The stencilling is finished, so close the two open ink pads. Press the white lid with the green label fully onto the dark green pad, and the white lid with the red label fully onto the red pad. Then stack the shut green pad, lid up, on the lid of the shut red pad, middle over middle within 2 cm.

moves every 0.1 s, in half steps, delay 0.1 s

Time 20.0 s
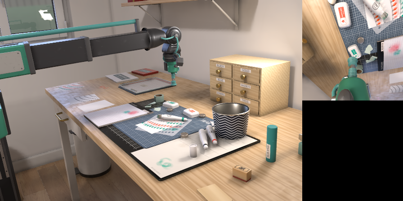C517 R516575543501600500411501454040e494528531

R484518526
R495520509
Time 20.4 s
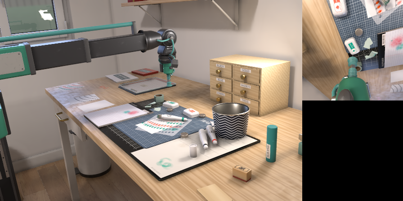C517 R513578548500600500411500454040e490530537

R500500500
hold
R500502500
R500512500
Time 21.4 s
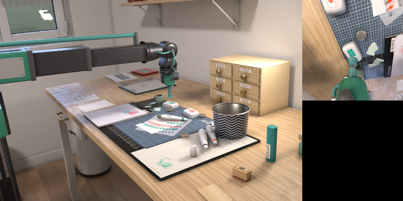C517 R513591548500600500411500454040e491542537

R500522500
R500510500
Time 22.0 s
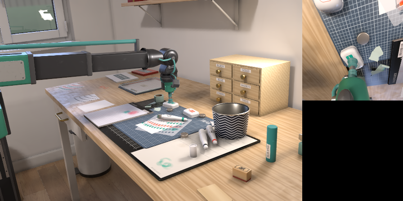C517 R513597548500600500411500454040e491547537

hold
hold
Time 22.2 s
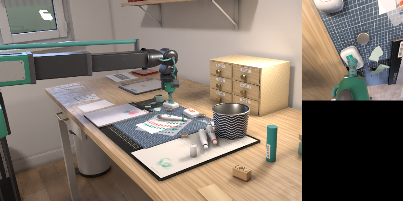C517 R513597548500600500411500454000e491547537

hold
hold
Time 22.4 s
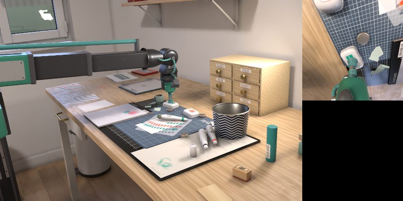C517 R513597548500600500411500454000e491547537

hold
R500492500
R500480498
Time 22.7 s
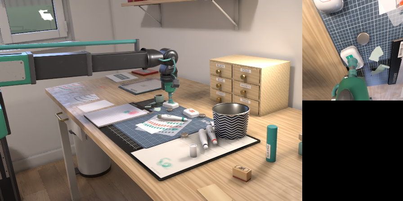C517 R513597548500600500411500454000e491547537

R501458496500502500500
R503440490500506500500
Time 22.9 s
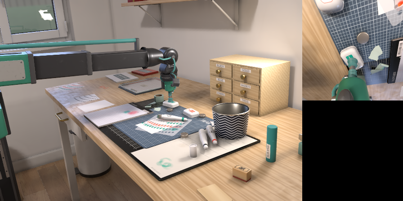C517 R513595548500600500411500454000e491545537

R516426474500516500500
R529424451500526500500
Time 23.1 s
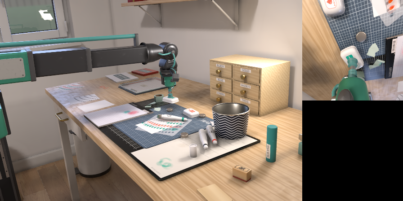C517 R514589547500600500411500455000e491540536

R541444433500532500500
R549462420500534500500
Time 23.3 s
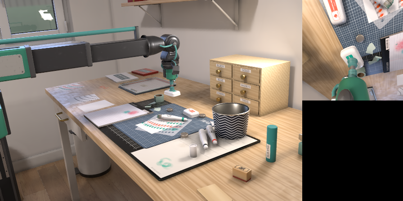C517 R516581543500600500407501463000e493533532

R552476414500528500500
R549482418500520500500
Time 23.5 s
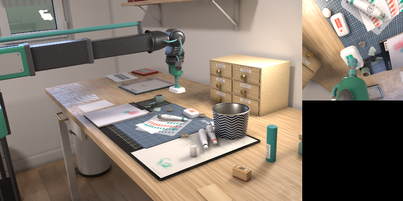C517 R521577534500600500403500475000e498529525

R541496431
R531510450500504500500
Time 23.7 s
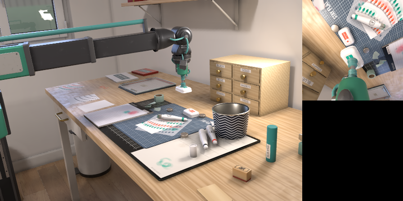C517 R527575526500600500402500483000e503527518

R516520474
R505518491
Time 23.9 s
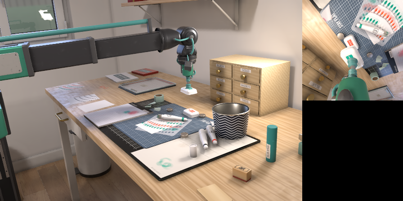C517 R530576520500600500401500484000e506528513

R500512500
hold
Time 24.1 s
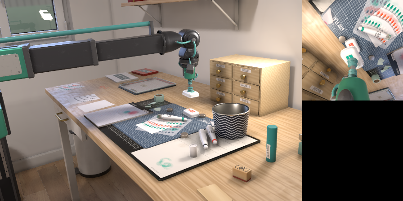C517 R531578519500600500401500484000e507530511

hold
hold
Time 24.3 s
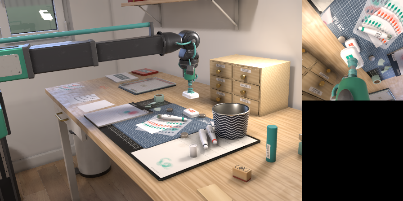C517 R531579519500600500401500484000e507530511

R500508500
R500520500
R500538500
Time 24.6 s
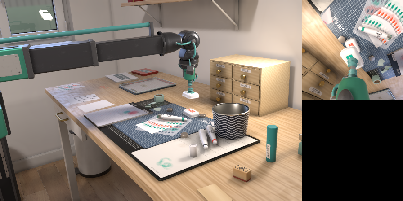C517 R531579519500600500401500484000e507531511

R500550500
R500550500
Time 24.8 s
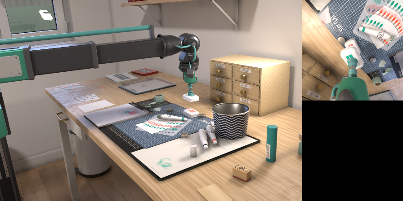C517 R531583519500600500401500484000e507534511

R500542500
R498528500
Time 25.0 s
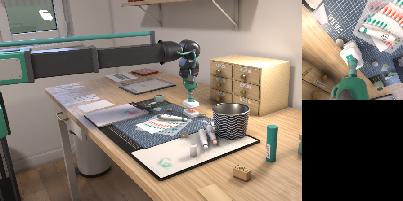C517 R531588519500600500401500484000e507539512

R498516500
R500510500
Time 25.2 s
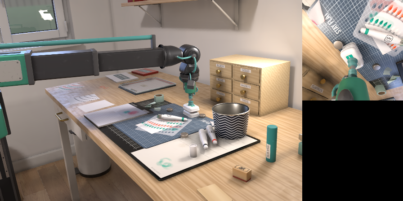C517 R531592519500600500401500484000e507542511

R500508500
R500506500
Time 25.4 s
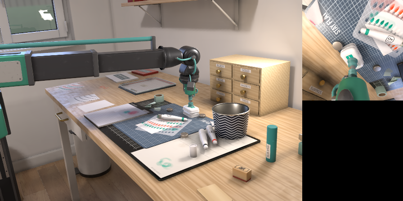C517 R531593519500600500401500484000e507543511

hold
hold
R500504500500500500530
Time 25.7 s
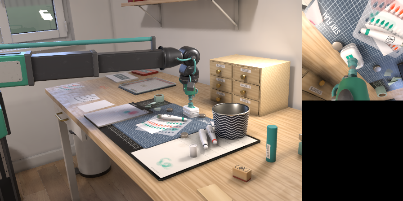C517 R531593519500600500401501484000e507543512

R500502500
R500500500
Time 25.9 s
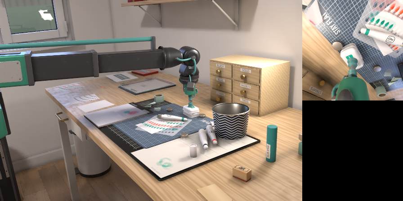C517 R531593519501600500401501484000e507543512

R500496500
R500492500
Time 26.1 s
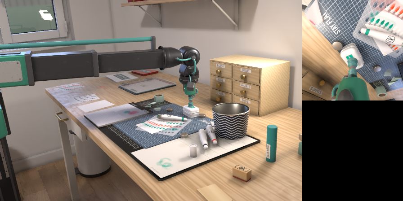C517 R531593519500600500401501484040e506543512

R500484500
R500462500
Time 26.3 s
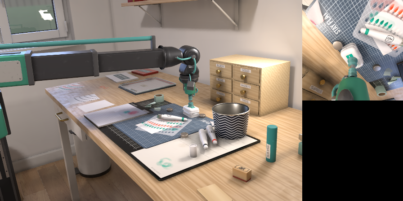C517 R531592519500600500401500484040e506542512

R500438500
R500416500
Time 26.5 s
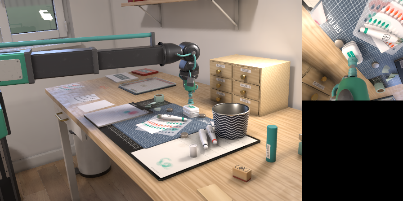C517 R531587519501600500401501484040e507539512

R500406500
R500414500
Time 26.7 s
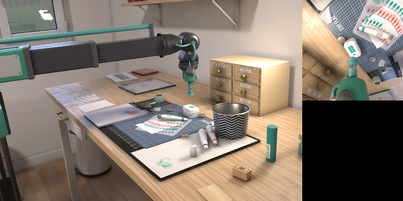C517 R531578519501600500401501484040e507532512

R500430500
R500452500
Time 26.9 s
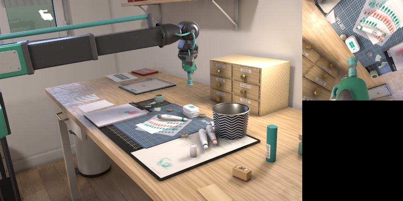C517 R531569519501600500401501484040e507523512

R498470500
R500486500
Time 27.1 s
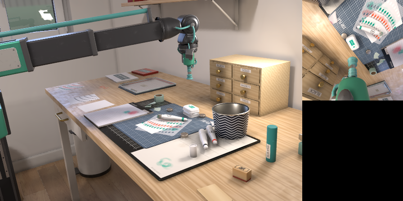C517 R531564519500600500401501484040e507519512

hold
hold
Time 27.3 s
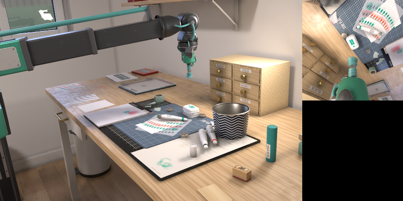C517 R531563519500600500401501484040e507517512

hold
hold
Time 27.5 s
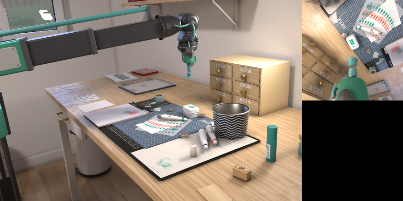C517 R531563519500600500401501484040e507517512

hold
hold
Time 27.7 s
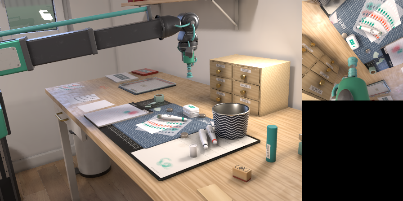C517 R531563519500600500401501484040e507517512

hold
hold
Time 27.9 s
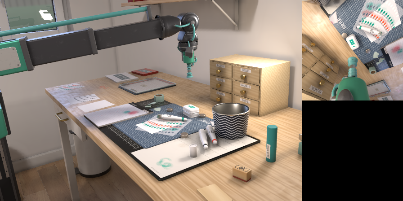C517 R531563519500600500401501484040e507517512

hold
hold
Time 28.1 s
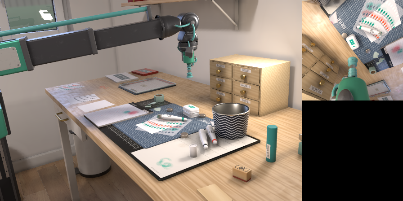C517 R531563519500600500401501484040e507517512

done
